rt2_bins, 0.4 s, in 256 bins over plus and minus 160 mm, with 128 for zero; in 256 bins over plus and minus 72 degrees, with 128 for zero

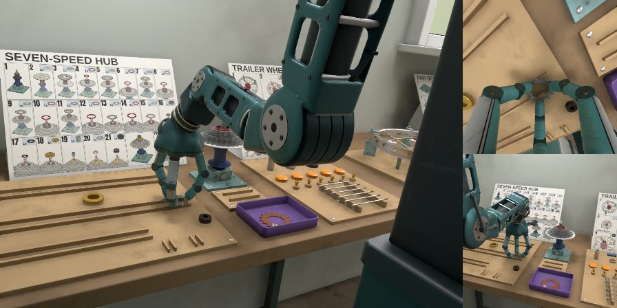R 456 -1 27, 0 0 -100, -92 -39 0, 36, tips 0 -24 151, 23 13 152, -24 14 152. Base. Camera -198 317 367, 79 -53 -32, -52 -84 11

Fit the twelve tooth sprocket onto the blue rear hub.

0 128 128 144 128 128 128 219 128 129 128 126 127 127 130 127 127 128 128 128
